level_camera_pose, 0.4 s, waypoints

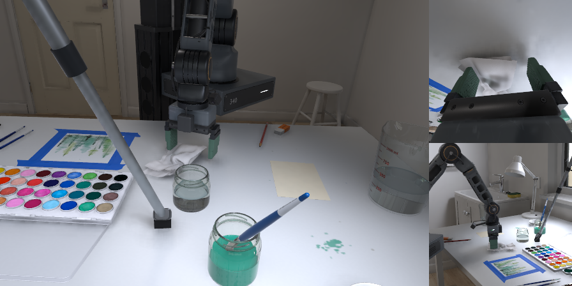R -36 333 664, 0 100 0, 94 -1 -34, 94. Camera 358, 2 43 90, 100 -5 0
R491583416500600500594499466094

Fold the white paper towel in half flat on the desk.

R492572412495600501594505466089
